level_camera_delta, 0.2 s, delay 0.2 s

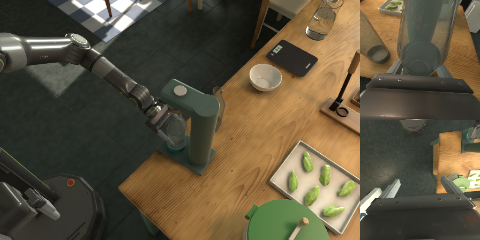R -245 466 68, 0 100 0, 67 0 75, 110. L -12 986 543, 68 57 -46, -56 0 -83, 79. Camera 1097, 0 85 52, 100 0 0

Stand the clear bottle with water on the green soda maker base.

R499500500 L500501500500500500519
